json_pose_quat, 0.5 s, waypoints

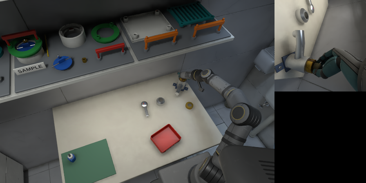R 623 -178 119, 54 -34 -77, 54 84 0, 19, tips 13 23 104, 17 55 106, 3 54 105. Base. Camera -10 374 1053, 54 -21 -81, -34 -94 1
{"arm": {"position": [0.623, -0.178, 0.119], "rotation": [0.326, 0.264, 0.903, -0.095], "gripper": 0.019, "thumb": [0.013, 0.023, 0.104], "index": [0.017, 0.055, 0.106], "middle": [0.003, 0.054, 0.105]}, "base": [0.000, 0.000, 0.000]}

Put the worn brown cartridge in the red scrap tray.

{"arm": {"position": [0.624, -0.178, 0.160], "rotation": [0.325, 0.265, 0.903, -0.096], "gripper": 0.004, "thumb": [0.014, 0.037, 0.100], "index": [0.017, 0.042, 0.102], "middle": [0.003, 0.050, 0.103]}, "base": [0.000, -0.001, 0.000]}
